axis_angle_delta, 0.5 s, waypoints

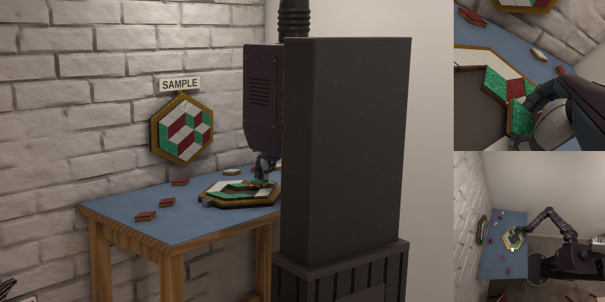R 485 -248 47, 10 6 -99, 95 -31 7, 32, tips 12 14 105, 20 59 105, 5 59 106, -9 35 50, -18 34 45. Base. Camera -828 720 494, 82 -53 -21, -54 -84 0

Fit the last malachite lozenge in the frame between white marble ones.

position: 0.2 0.2 -0.8; rotation: -0.63 0.78 0.00 8.3; gripper: 1.7; thumb: 0.0 0.7 -0.1; index: 0.0 -0.4 -0.1; middle: 0.1 -0.3 -0.1; ring: 0.0 0.0 0.0; little: 0.1 0.0 0.1
base: 0.0 0.0 0.0
